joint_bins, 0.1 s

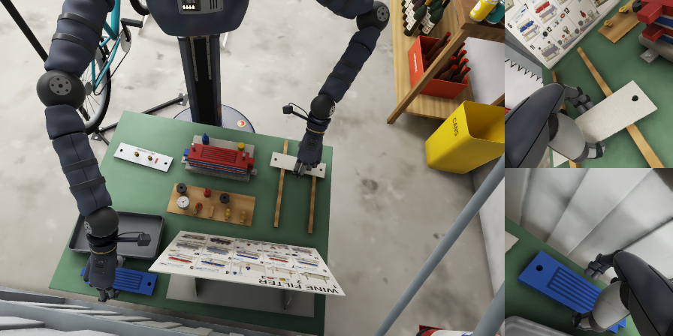R joints 73 25 -112 37 68 -34 59, 735 -341 829, 0 0 -100, 93 -38 0, 63, tips 15 8 125, 24 85 125, 7 86 125, -10 40 66, -21 39 59. L joints 40 63 -74 106 37 -35 36, 480 259 821, 0 -1 -100, -91 42 0, 54, tips 15 -12 124, 24 -81 125, 6 -81 125, -10 -40 66, -22 -39 60. Torso joints 765. Camera 892 -66 1751, -41 16 -90, 21 97 8

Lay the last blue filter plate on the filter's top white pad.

128 128 128 128 128 128 128 168 128 128 128 128 128 128 128 128 128 128 128 128 128 128 128 128 128 128 128 128 128 128 102 128 125 128 128 128 128 128 128 128 128 128 127 128 128 128 128
